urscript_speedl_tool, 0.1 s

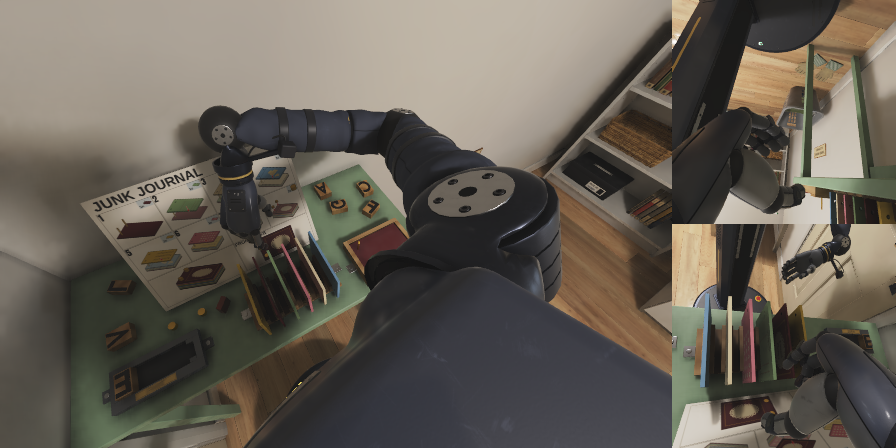R -152 482 311, 11 96 25, -6 26 -96, 40, tips 15 9 125, 15 84 125, 6 44 74, -10 41 65, -22 39 59. L -128 690 -80, 25 -5 97, -50 -86 8, 50, tips 15 -14 124, 21 -79 125, 4 -79 125, -12 -80 122, -27 -82 109. Base. Head -51 56. Camera 661, 0 83 56, 100 0 0

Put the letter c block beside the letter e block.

speedl(in_tool([0.000, 0.000, 0.000, 0.00, 0.00, 0.00]), a=5) # right
rq_move(150) # right
set_thumb([0.000, 0.000, 0.000]) # right
set_index([0.000, 0.000, 0.000]) # right
set_middle([0.000, 0.000, 0.000]) # right
set_ring([0.000, 0.000, 0.000]) # right
set_little([0.000, 0.000, 0.000]) # right
speedl(in_tool([0.000, 0.000, 0.000, 0.00, 0.00, 0.00]), a=5) # left
rq_move(122) # left
set_thumb([0.000, 0.000, 0.000]) # left
set_index([0.000, 0.000, 0.000]) # left
set_middle([0.000, 0.000, 0.000]) # left
set_ring([0.000, 0.000, 0.000]) # left
set_little([0.000, 0.000, 0.000]) # left
set_base([0.000, 0.000, -0.49])
set_head([0.00, 0.00])
